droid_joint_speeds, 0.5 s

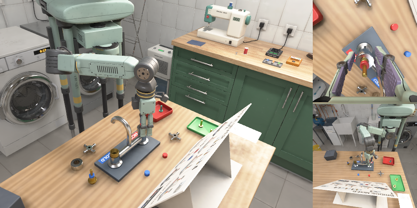R joints 63 112 -80 97 -67 96 -33, 712 -88 86, 1 -1 -100, 94 -33 1, 46. Torso joints 599. Base. Camera 1291 -498 681, -65 52 -56, 59 80 6

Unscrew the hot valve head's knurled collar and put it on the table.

[0.00, 0.01, -0.02, -0.03, 0.00, -0.01, 2.11, 0.61, 0.001, 0.000, 0.000, 0.000]
